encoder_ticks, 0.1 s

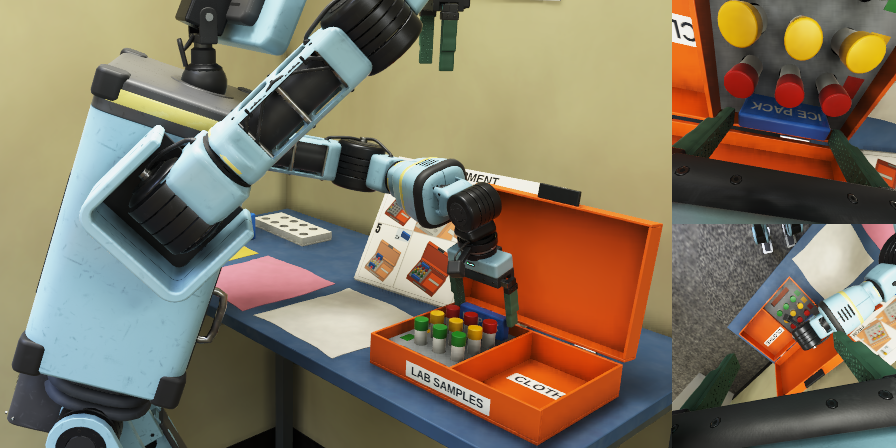R joints 153 9 -89 62 -53 115 -118, 430 -45 534, 0 0 -100, 0 100 0, 110. L joints 98 8 -87 74 64 -91 98, 569 33 82, 21 15 -97, -54 84 1, 110. Torso joints 465. Base. Camera 93 -1263 636, 15 95 -28, 99 -15 2
3785,2149,1038,2755,1448,3358,711,110,3159,2141,1057,2887,2777,1017,3162,110,465,0,0,2048

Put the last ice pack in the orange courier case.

3785,2149,1037,2756,1448,3358,711,110,3175,2144,1072,2902,2788,992,3165,110,465,0,0,2048
